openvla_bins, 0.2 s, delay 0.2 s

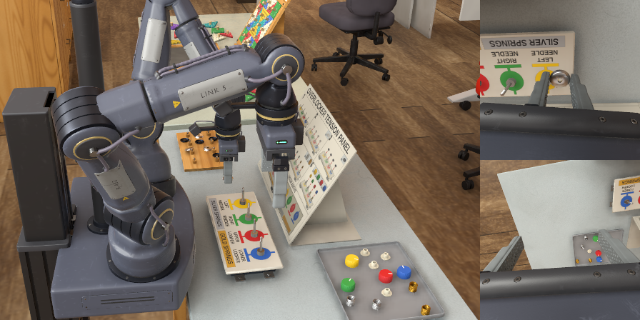R 57 38 1103, -2 87 49, -12 -48 87, 110. L -33 41 1717, -1 87 50, -7 -50 87, 29. Base. Camera 1839, 1 -87 -49

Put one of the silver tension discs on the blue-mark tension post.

128 128 128 128 128 128 255 140 144 98 128 131 130 49 128 128 128
